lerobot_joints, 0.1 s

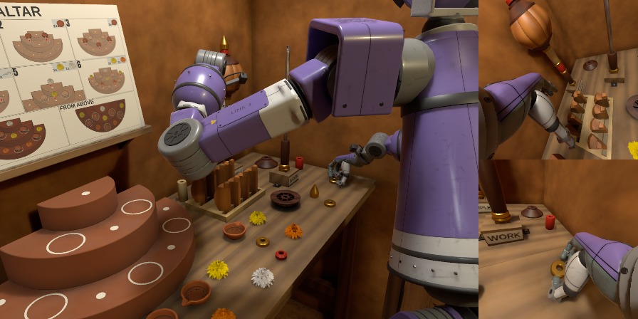R joints 65 26 -65 75 34 -35 54, 573 -23 0, -2 41 -91, 100 9 2, 26, tips 16 18 106, 16 75 108, 6 44 74, -10 40 66. L joints 29 62 15 117 60 -83 17, 456 398 263, 0 0 -100, -100 0 0, 96, tips 15 12 123, 21 -106 124, 4 -106 125, -13 -107 122. Torso joints 441. Base. Camera -549 451 562, 92 -11 -37, -12 -99 -2
{"right_j1.pos": 64.7, "right_j2.pos": 25.5, "right_j3.pos": -65.0, "right_j4.pos": 75.0, "right_j5.pos": 34.3, "right_j6.pos": -34.8, "right_j7.pos": 54.4, "right_grip.pos": 27, "right_thumb_x.pos": 16.0, "right_thumb_y.pos": 18.3, "right_thumb_z.pos": 106.4, "right_index_x.pos": 16.3, "right_index_y.pos": 74.9, "right_index_z.pos": 107.6, "right_middle_x.pos": 6.0, "right_middle_y.pos": 43.7, "right_middle_z.pos": 74.0, "right_ring_x.pos": -9.8, "right_ring_y.pos": 40.2, "right_ring_z.pos": 65.9, "left_j1.pos": 28.8, "left_j2.pos": 62.3, "left_j3.pos": 15.1, "left_j4.pos": 116.7, "left_j5.pos": 60.0, "left_j6.pos": -83.0, "left_j7.pos": 17.1, "left_grip.pos": 100, "left_thumb_x.pos": 15.0, "left_thumb_y.pos": 12.0, "left_thumb_z.pos": 123.1, "left_index_x.pos": 21.1, "left_index_y.pos": -105.6, "left_index_z.pos": 124.2, "left_middle_x.pos": 4.0, "left_middle_y.pos": -106.2, "left_middle_z.pos": 125.3, "left_ring_x.pos": -12.6, "left_ring_y.pos": -106.9, "left_ring_z.pos": 121.5, "t1.pos": 441.4, "forward.pos": 0.0, "left.pos": 0.0, "turn_left.pos": 0.0}

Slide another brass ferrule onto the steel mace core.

{"right_j1.pos": 64.6, "right_j2.pos": 25.1, "right_j3.pos": -65.1, "right_j4.pos": 74.0, "right_j5.pos": 34.3, "right_j6.pos": -34.1, "right_j7.pos": 54.2, "right_grip.pos": 29, "right_thumb_x.pos": 16.0, "right_thumb_y.pos": 17.4, "right_thumb_z.pos": 106.3, "right_index_x.pos": 16.2, "right_index_y.pos": 76.2, "right_index_z.pos": 107.3, "right_middle_x.pos": 6.0, "right_middle_y.pos": 43.8, "right_middle_z.pos": 73.8, "right_ring_x.pos": -9.8, "right_ring_y.pos": 40.2, "right_ring_z.pos": 66.0, "left_j1.pos": 28.8, "left_j2.pos": 62.3, "left_j3.pos": 15.0, "left_j4.pos": 116.7, "left_j5.pos": 60.0, "left_j6.pos": -83.0, "left_j7.pos": 17.1, "left_grip.pos": 100, "left_thumb_x.pos": 15.0, "left_thumb_y.pos": 12.0, "left_thumb_z.pos": 123.1, "left_index_x.pos": 21.1, "left_index_y.pos": -105.6, "left_index_z.pos": 124.2, "left_middle_x.pos": 4.0, "left_middle_y.pos": -106.2, "left_middle_z.pos": 125.3, "left_ring_x.pos": -12.6, "left_ring_y.pos": -106.9, "left_ring_z.pos": 121.5, "t1.pos": 441.5, "forward.pos": -0.1, "left.pos": -0.2, "turn_left.pos": 0.0}
